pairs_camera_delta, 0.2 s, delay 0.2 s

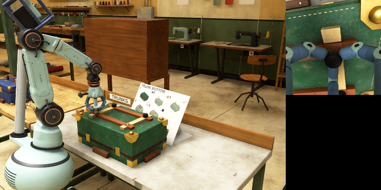R -265 92 1607, 1 95 30, -18 -30 94, 22, tips 0 -19 131, 16 9 131, -16 9 132. Base. Camera 774, -1 -95 -31

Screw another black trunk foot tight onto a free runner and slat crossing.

position x=+1 y=+6 z=+2 grip=-15 thumb thumb_x=+0 thumb_y=+12 thumb_z=-7 index index_x=-16 index_y=-9 index_z=-11 middle middle_x=+17 middle_y=-8 middle_z=-12 | base forward=+0 left=+0 turn_left=+0.0
